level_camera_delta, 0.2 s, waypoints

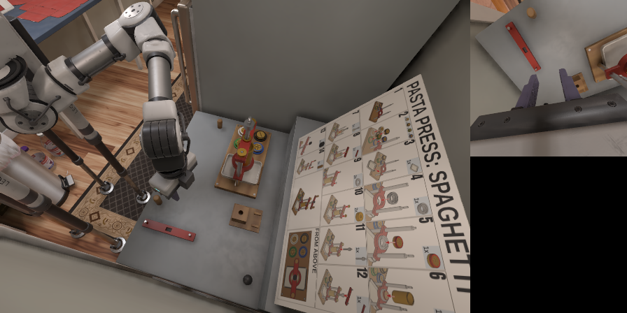R -114 544 242, 0 100 1, 50 0 87, 38. Camera 753, 5 84 54, 100 -6 0

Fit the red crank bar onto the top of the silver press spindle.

R473548477499488500500
